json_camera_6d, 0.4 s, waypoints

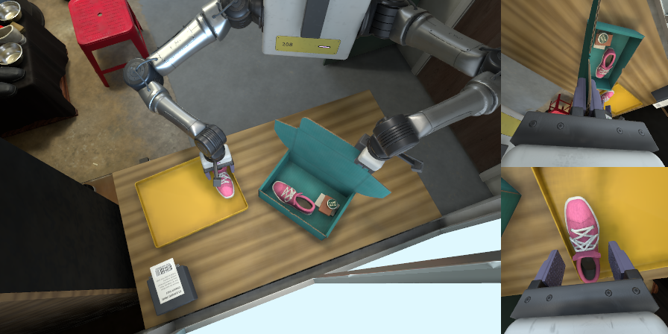R -106 11 1091, 8 52 85, -95 29 -9, 72. L 306 -18 855, -6 29 96, -59 76 -27, 2. Base. Camera 1111, -2 -35 -94
{"right": {"position": [-0.106, 0.011, 1.091], "rotation": [0.300, 0.802, -0.517, -0.951, 0.295, -0.095], "gripper": 0.072}, "left": {"position": [0.306, -0.018, 0.855], "rotation": [0.805, 0.581, -0.123, -0.591, 0.761, -0.268], "gripper": 0.002}, "base": [0.000, 0.000, 0.000]}

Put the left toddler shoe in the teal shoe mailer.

{"right": {"position": [-0.103, 0.033, 1.123], "rotation": [0.292, 0.804, -0.518, -0.954, 0.287, -0.092], "gripper": 0.065}, "left": {"position": [0.306, -0.018, 0.854], "rotation": [0.805, 0.581, -0.124, -0.591, 0.761, -0.269], "gripper": 0.000}, "base": [0.000, 0.000, 0.000]}
